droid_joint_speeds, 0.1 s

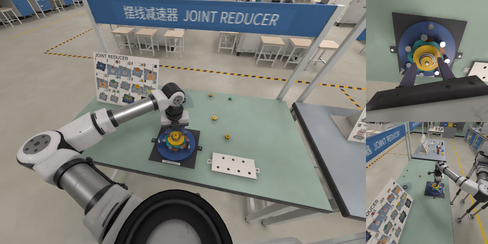R joints -57 89 88 125 90 92 114, 637 -35 896, 1 0 -100, -2 -100 0, 52. Torso joints 629. Base. Head -9 49. Camera 247 -12 1418, 65 -10 -75, -15 -99 0

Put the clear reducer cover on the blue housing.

[0.02, 0.06, -0.10, -0.04, -0.14, 0.07, 0.01, 0.53, -0.001, 0.000, 0.000, 0.00, 0.00, 0.00]
